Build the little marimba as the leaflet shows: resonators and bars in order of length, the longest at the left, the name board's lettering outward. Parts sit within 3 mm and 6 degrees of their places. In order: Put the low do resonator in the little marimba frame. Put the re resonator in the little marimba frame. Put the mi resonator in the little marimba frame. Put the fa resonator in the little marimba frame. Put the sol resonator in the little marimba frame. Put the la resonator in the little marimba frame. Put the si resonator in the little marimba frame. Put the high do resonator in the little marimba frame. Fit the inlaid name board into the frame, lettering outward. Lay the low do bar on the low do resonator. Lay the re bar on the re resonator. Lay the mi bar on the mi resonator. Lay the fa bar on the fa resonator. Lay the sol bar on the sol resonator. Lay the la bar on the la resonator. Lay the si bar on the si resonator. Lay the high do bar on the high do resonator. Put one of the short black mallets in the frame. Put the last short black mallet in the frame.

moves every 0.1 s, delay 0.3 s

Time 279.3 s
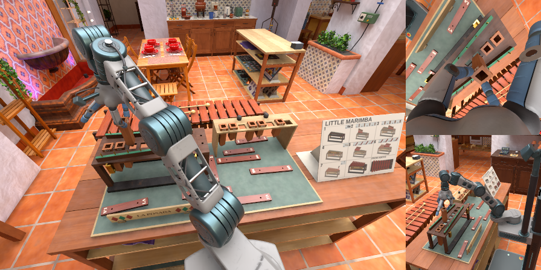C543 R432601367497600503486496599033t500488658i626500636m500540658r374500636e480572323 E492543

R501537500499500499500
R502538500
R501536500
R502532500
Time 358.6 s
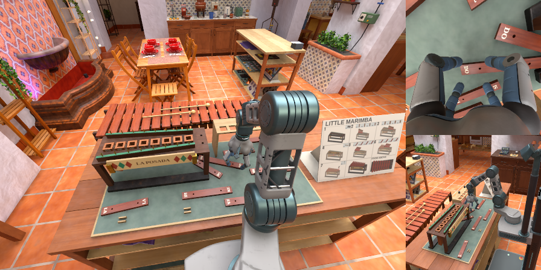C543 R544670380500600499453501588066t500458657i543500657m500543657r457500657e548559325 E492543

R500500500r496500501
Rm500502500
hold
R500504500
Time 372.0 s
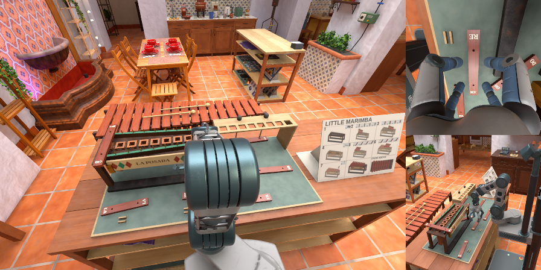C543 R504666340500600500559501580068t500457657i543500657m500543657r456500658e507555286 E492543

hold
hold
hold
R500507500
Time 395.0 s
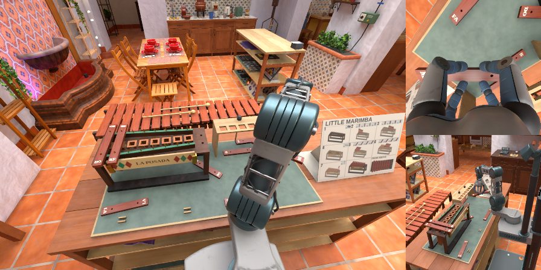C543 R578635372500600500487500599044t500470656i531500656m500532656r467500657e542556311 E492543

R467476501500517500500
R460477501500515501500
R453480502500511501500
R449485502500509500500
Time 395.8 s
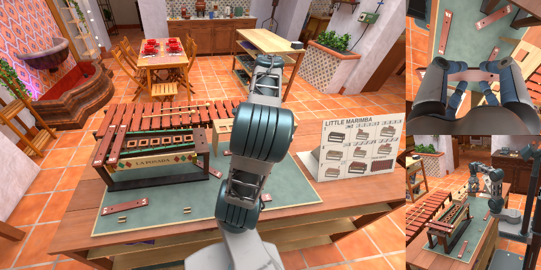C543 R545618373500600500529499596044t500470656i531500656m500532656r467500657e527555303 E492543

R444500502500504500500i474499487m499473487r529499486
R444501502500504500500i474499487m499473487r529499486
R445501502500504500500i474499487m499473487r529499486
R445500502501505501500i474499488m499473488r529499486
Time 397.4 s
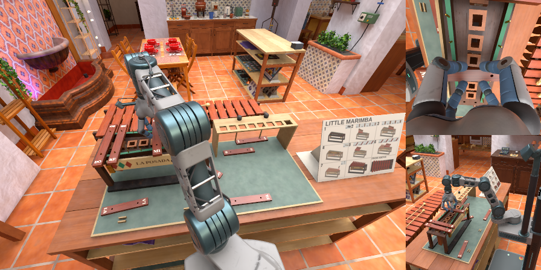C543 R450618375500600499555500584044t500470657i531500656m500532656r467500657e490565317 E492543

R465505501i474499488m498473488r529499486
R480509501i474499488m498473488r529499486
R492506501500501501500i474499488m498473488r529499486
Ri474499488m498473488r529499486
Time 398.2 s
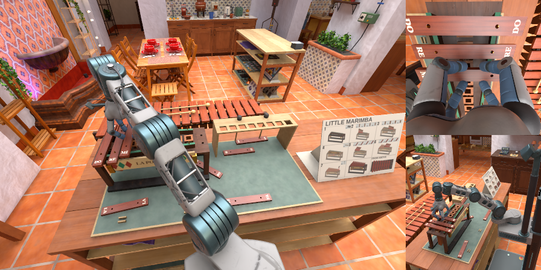C543 R428620376500600500560500580044t500470657i531500656m500532656r467500657e474580327 E492543

Ri474499488m498473488r529499486
R500501499i474499488m498473488r529499486
R500504499i474499488m498473488r529499486
R500508498i474499488m498473488r529499486
R500510499i474499488m497473488r529499486
R500509500i474499488m497473488r529499486
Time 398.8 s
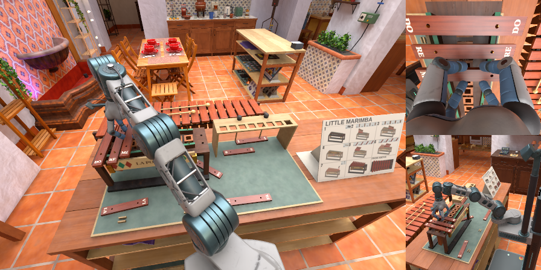C543 R427621376500600500560500580044t500470657i531500656m500532656r467500657e474579326 E492543

Ri474499488m497473488r529499486
Ri474499488m497473488r529499486
Ri474499488m497473488r529499486
Ri474498488m497473488r529499486
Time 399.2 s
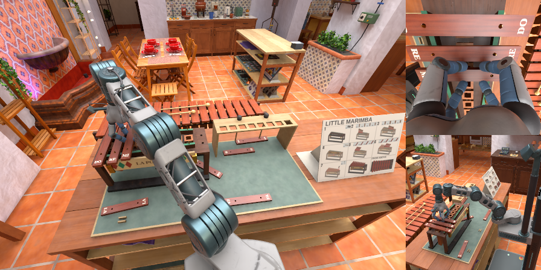C543 R427625376500600500560500580044t500470657i531500656m500532656r467500657e475577325 E492543

Rt500513495i480499491m498479491r523499490
Rt500505499i493500498m499493498r508500498
Rt500499500i501500500m500501500r499500500
Rt500497500i503500500m500503500r497500500
Rt500496500i504500500m500504500r496500500
hold
Rt500498500
Rm500499500r500500499
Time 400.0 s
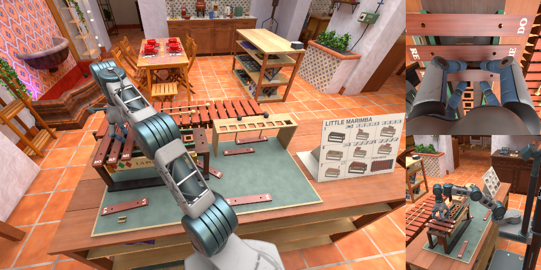C543 R427624376500600500560500580051t500466657i534500657m500536657r464500657e475577325 E492543

hold
Rt500498500
R500499500i501500500
R500497500
R500497499t500499500
Rt500499500m500501500
R500499500t500499500i501500500m500502500r499500501
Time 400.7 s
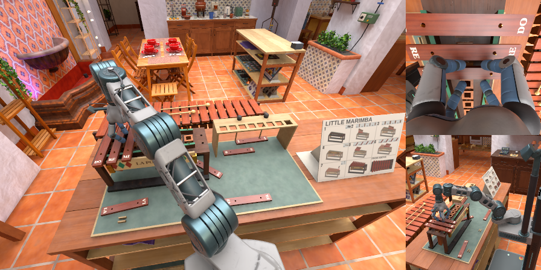C543 R427624376500600500560500580053t500464657i536500657m500536657r463500656e475578325 E492543

Rt500498501i502500501
Rm500502501r499500501
hold
R503495499t500493500i506500500m500505500r495500500
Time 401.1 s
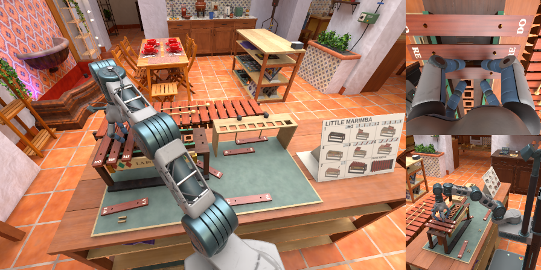C543 R427623376500600500560500580056t500463657i537500657m500537657r462500657e475578325 E492543

R507485497t500492500m500505500
R517482494t500495500
R529489490t500499500
R540496486t500501500e529466468
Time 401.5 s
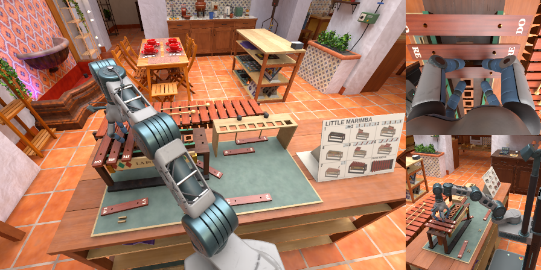C543 R428622375500600500560500580063t500458658i540500657m500540657r460500657e476577325 E492543

R547498483
R550499482t500501500
R552500482
R553501482
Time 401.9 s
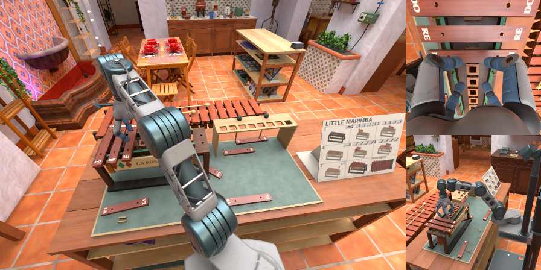C543 R441618371499600500560501580069t500456658i544500657m500543657r457500657e486564313 E492543

R553501482
R552500482
R552500482499501499500
R552500482
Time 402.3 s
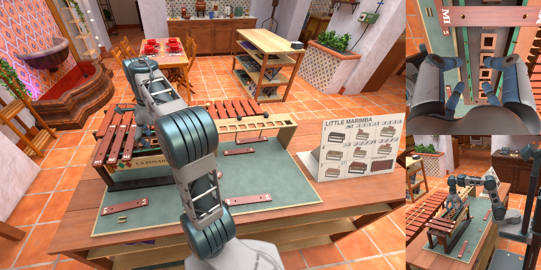C543 R463618364499600500560500580068t500456658i544500657m500543657r457500657e501557299 E492543

R552500482
R552499482
R552499482e509504474
R552500483
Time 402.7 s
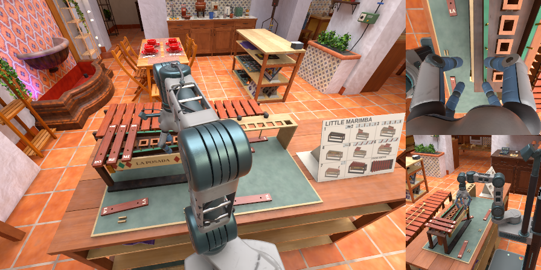C543 R485618356499600500560500580068t500456658i544500657m500543657r457500657e511556286 E492543

R552501483
R553503483
R552506483
R550512483
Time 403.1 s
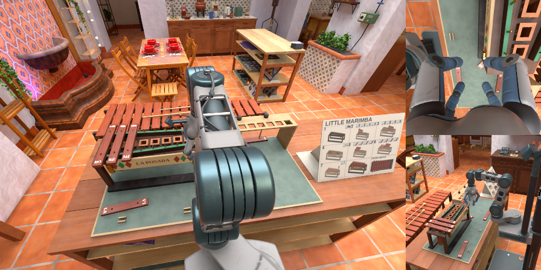C543 R507618349499600501560500580068t500456658i544500657m500543657r457500657e514558276 E492543

R549517484
R547524485
R543531486
R537537488
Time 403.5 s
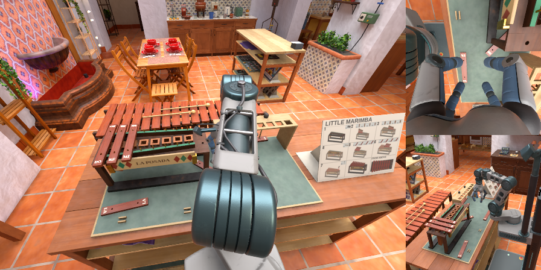C543 R529622341500600500560500580068t500456658i544500657m500543657r457500657e513562271 E492543

R531543490
R524544493500500499500e493493518
R516541495e485483531
R510538496e489479536
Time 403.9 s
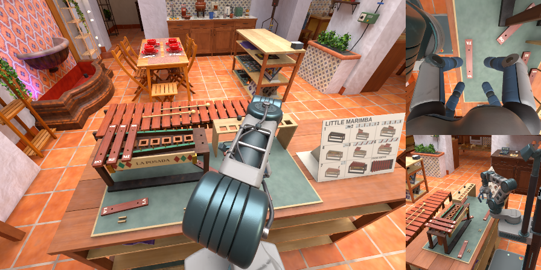C543 R545636336499600500561500580068t500456658i544500657m500543657r457500657e512565273 E492543

R508542497e503481535
R507548497e516486535
R504545498e520492530
R502535499e519498523
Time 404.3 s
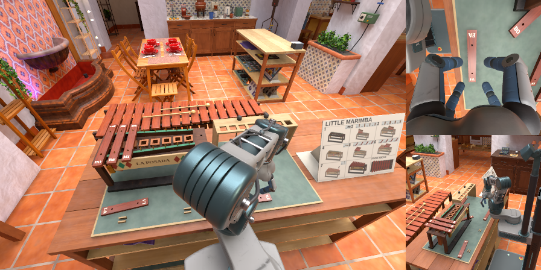C543 R552654334499600500561500580068t500456658i544500657m500543657r457500657e510557287 E492543

R501520500
R501508500
hold
hold
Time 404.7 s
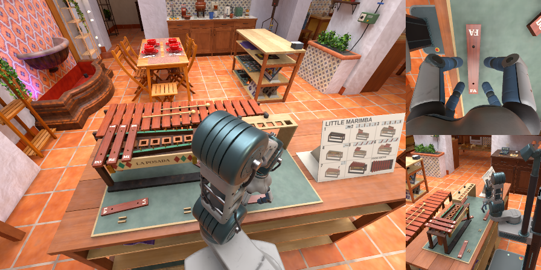C543 R553671333499600500561500580068t500456658i544500657m500543657r457500657e517555297 E492543

R500507500
R500514500
R501516500
R500514500
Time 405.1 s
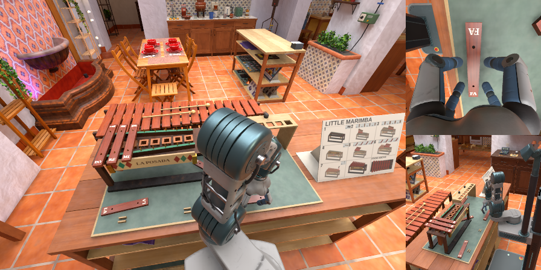C543 R553672333500600500561500580068t500456658i544500657m500543657r457500657e518556298 E492543

R500508500
R500503500
hold
hold
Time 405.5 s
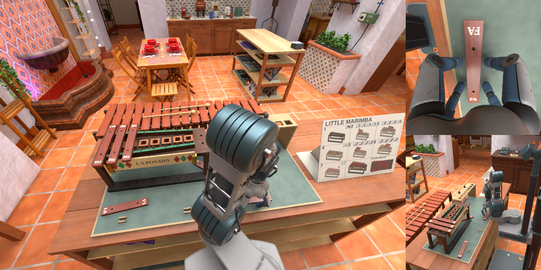C543 R553678333500600500561500580068t500456658i544500657m500543657r457500657e522556302 E492543

Rt500505500i495500500m500495500r505500500
hold
Rt500505500
Rt500506500i496500500m500495500r504500500
Ri496500500m500495500r504500500
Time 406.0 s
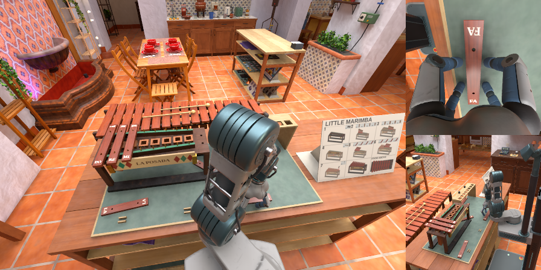C543 R553678333500600500561500580063t500458658i540500657m500541657r460500657e522556302 E492543

Rt500506499i496500500m500495500r504500500
Rt500507499i496500500m500495500r504500500
Ri496500500m500495500r504500500
Rt500499500i495500500m500501500r499500500
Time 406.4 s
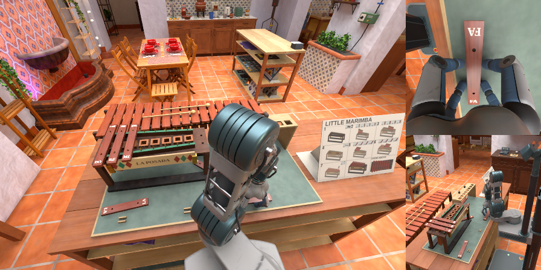C543 R553678333500600500561500580054t500463658i536500657m500536657r464500657e522556302 E492543

Rt500506498i489500496m500489496r510500496
Rt500514495i479500491m500478491r522500491
Rt500520492i471500486m500470486r531500486
Rt500519492r529500487
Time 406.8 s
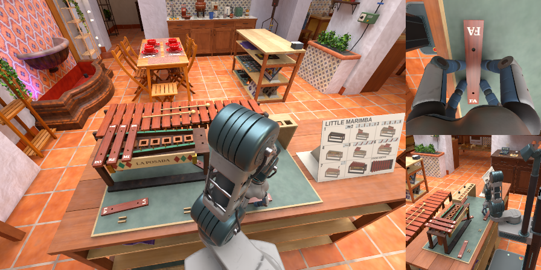C543 R553678333500600500560500580049t500466657i533500657m500534657r466500657e522556302 E492543

hold
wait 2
R500493500
R500481500e484500485
R500471500500495500500e478500479
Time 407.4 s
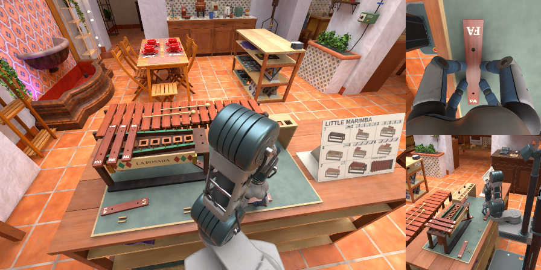C543 R553679333500600500561500580044t500468656i531500656m500531657r468500656e522556302 E492543

R500468500500487500500e481499478
R500467500500482500500e483499481
R501468500499480500500e484500483
R498467500499480500500e486500486
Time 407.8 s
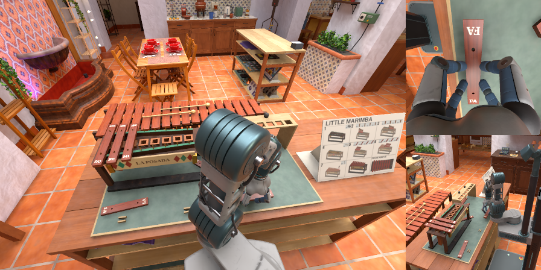C543 R553667333500600500553499584044t500468656i531500656m500531657r468500656e514555294 E492543

R497467501500480500500e486499489
R497468502500481501500
R493469501500481500500
R493470504500481500500
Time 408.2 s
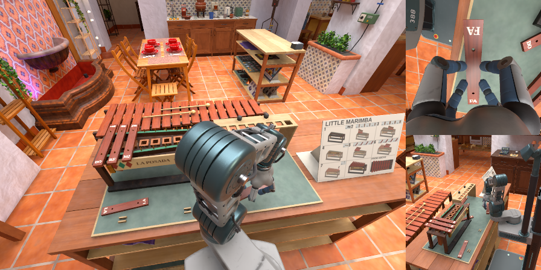C543 R552654333500600500527500596044t500468656i531500656m500531657r468500656e507556287 E492543

R491471505499480500500
R489472504499480500500
R486473505500481500500
R484474506500481500500e496498492
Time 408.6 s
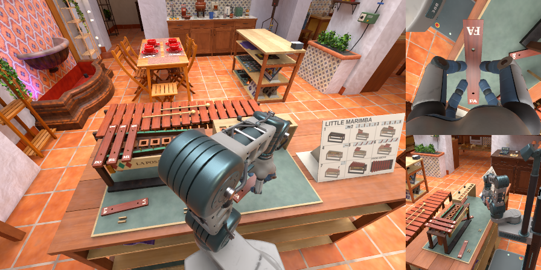C543 R549641335500600500498500600044t500468656i531500656m500531657r468500656e503556282 E492543

R482476507500481501500e497497493
R477477508500481501500
R472476511500482500500
R463478513500485500500
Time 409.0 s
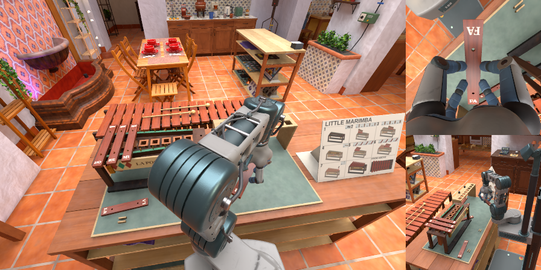C543 R542630337500600500470500595044t500468656i531500656m500531657r468500656e501556279 E492543

R455480515500488500500
R451485518500490500500
R448490520500491501500e500499505
R447495520500492501500
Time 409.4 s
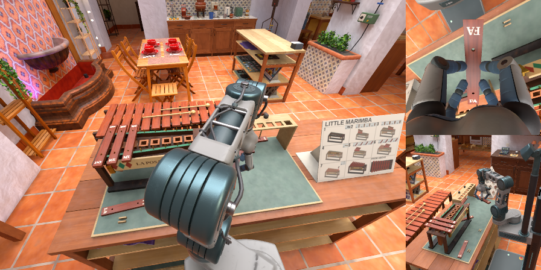C543 R527620342501600500449500586044t500468656i531500656m500531657r468500656e502556275 E492543

R447499519500493500500
R448501520500494500500
R447501520501494501500
R447500520501494501500
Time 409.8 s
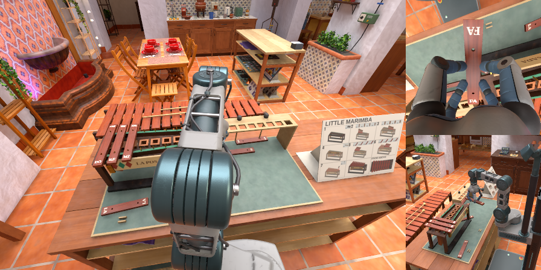C543 R505617350501600499439501579044t500468656i531500656m500531657r468500656e501555279 E492543

R447501520501494501500
R447502521500494501500
R448501520500493501500
R449501520501494500500t500517493m499472486e478514530
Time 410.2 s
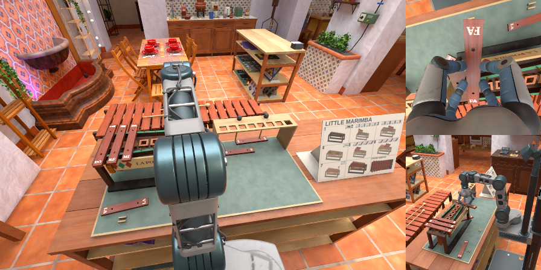C543 R482617358500600500431501573044t500468656i531500656m500531657r468500656e498557288 E492543

R448502521501494500500e472520531
R447503520501494500500
R449503520501494501500
R459505517501495501500m499472487
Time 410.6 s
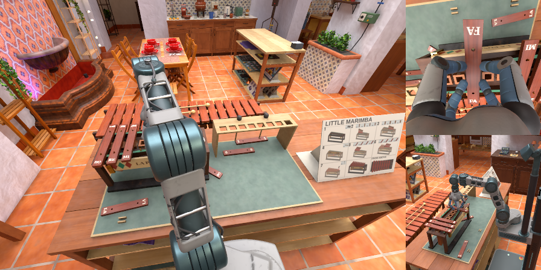C543 R459617366501600499425501566044t500468656i531500656m500531657r468500656e488563302 E492543

R473508511500497501500m499472487
R486508506m499472486
Rm499472486
R500501501m499472486
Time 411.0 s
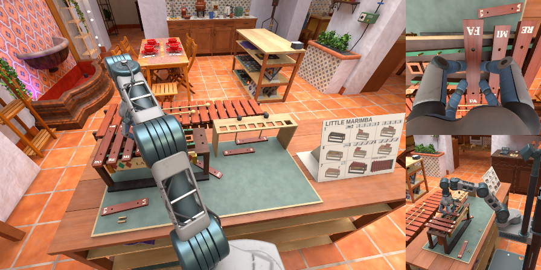C543 R441619372501600499420501560044t500468656i531500656m500531657r468500656e479571314 E492543

Rm499472486
Rm499472486
Rm498472486
Rm498472486
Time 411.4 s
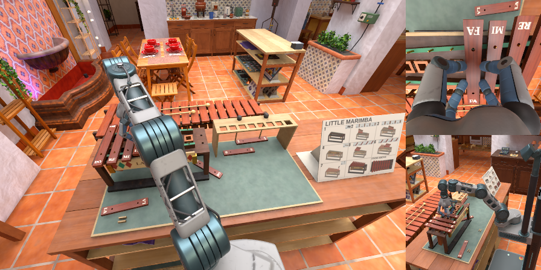C543 R440620373500600499420500560044t500468656i531500656m500531657r468500656e478571314 E492543

R500500500m498472486
R500503501501499500500m498472486
R499506501m498472486
R500509501m498472486
R501510500m498472486
R501506500m498472486
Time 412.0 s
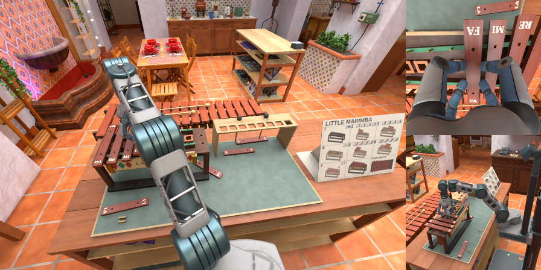C543 R440621373500600500420500559044t500468656i531500656m500531657r468500656e479571314 E492543

Rm498472486
R500500500m498472486
Rm498472486
Rm498472486
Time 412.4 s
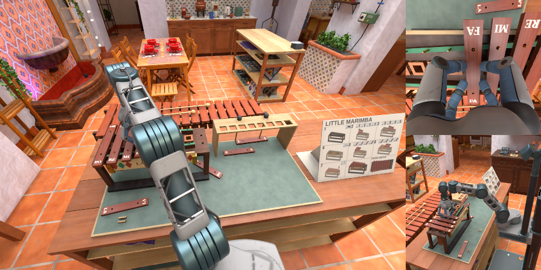C543 R440624373500600500420500559044t500468656i531500656m500531657r468500656e479571313 E492543

Rt500509497i486500495m499485494r515500494
Rt500501500i499500500m500501500r499500500
Rt500498500i502500500m500502500r498500500
R500499500t500496500i504500500m500504500r496500500
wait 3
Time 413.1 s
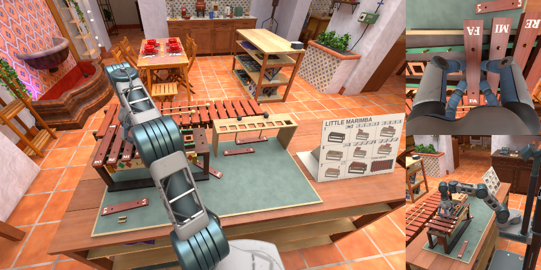C543 R440624373500600500420500559051t500465657i534500657m500534657r465500657e479571313 E492543

hold
Rt500501500
R500499500
hold
R500498500t500499500i501500500m500501500
R500498500i502500500m500502500r499500500
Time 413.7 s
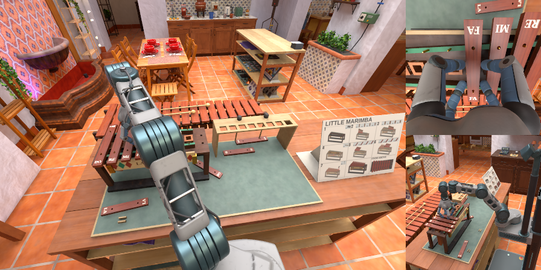C543 R440624373500600500420500559053t500464657i536500657m500536657r463500657e479571313 E492543

Rt500498500
Rt500498501i502500501m500502501r498500501
hold
hold
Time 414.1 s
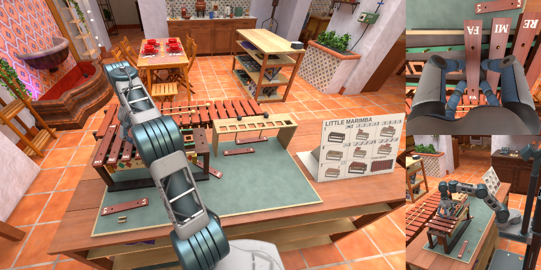C543 R440624373500600500420500559057t500462657i537500657m500537657r462500657e479571313 E492543

R500491500
R500483500i502500500m500502500
R501482501i501500500m500501500
R501485500
hold
R500497499
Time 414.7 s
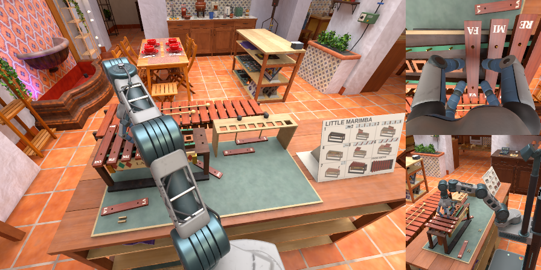C543 R440619373500600501420500559059t500461658i539500658m500539658r461500658e479571315 E492543

hold
hold
hold
Rt500503501i499500501m500499501r501500501
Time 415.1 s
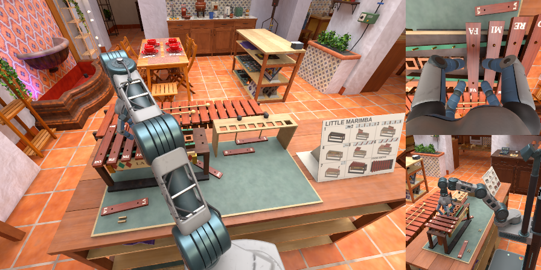C543 R440616373500600500420500559059t500461658i539500658m500539658r461500658e479571315 E492543

Rt500518502i496500503m500496503r504500503
Rt500540498i491500509m500491509r509500508
Rt500557487i490500509m500490509r510500508
Rt500550480i491500506m500491506r509500506
Rt500529485i493500502m500493502r507500502
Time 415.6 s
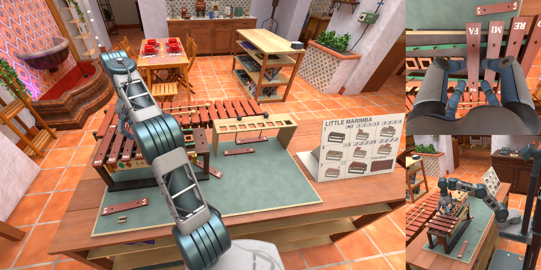C543 R440616373500600500420500559046t500472660i537500660m500537660r463500660e479571316 E492543

Ri495500500m500496500r505500501
Rt500503498i496500499r504500499
Rt500501498i491500493m500489492r512500491
Rt500490505i494500479m500487478r506500479
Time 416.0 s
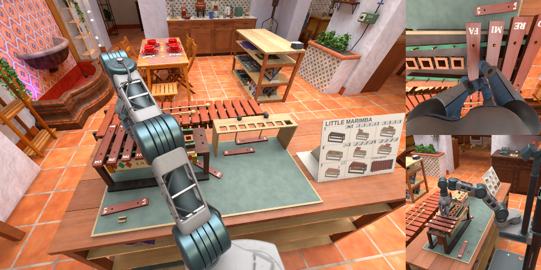C543 R440616373500600500420500559000t500522648i527500668m500533669r473500667e479571316 E492543

Rt500481509i494500463m500490462r504500465
Rt500480509i501500467m500493464r497500465
Rt500483508i504500479m500492474r496500480
Rt500494502i503500491m500499486
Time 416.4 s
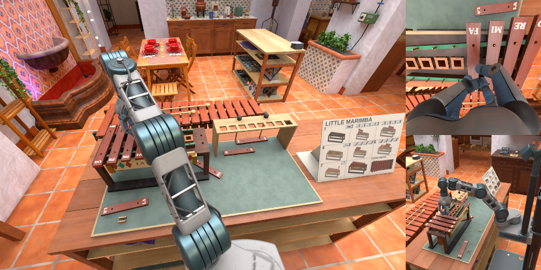C543 R440616373500600500420500559000t500516650i516500649m500529655r484500649e479571316 E492543

Rt500497501i504500497m500500493r497500496
Ri502500496r499500496
Rm500497502
Rm500502504
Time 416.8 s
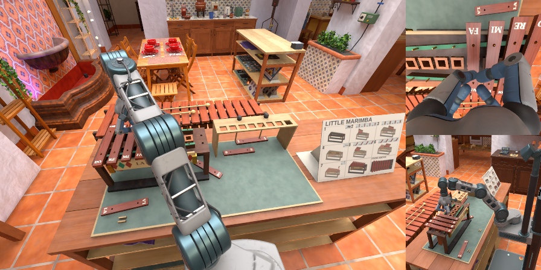C543 R440616373500600500420500559003t500500657i520500628m500522626r480500628e479571316 E492543

Rt500501500i500500499m500508505
Rm500508505
Rm500508505
Rm500509505
